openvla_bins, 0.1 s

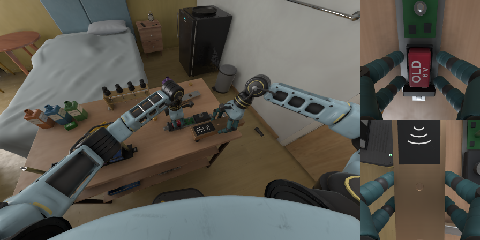R 183 23 557, -36 63 69, -32 -78 54, 52, tips 18 -34 130, 19 34 131, -19 34 131, -19 -34 131. L -16 13 645, 5 56 83, 32 78 -54, 38, tips 19 27 131, 19 -27 131, -19 -27 131, -19 27 131. Base. Camera 568, 0 -57 -82

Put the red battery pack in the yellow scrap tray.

128 128 128 128 128 128 84 128 128 128 128 128 128 128 128 128 128 128 128 128 128 128 128 128 128 64 128 128 128 128 128 128 128 128 128 128 128 128 128 128 128
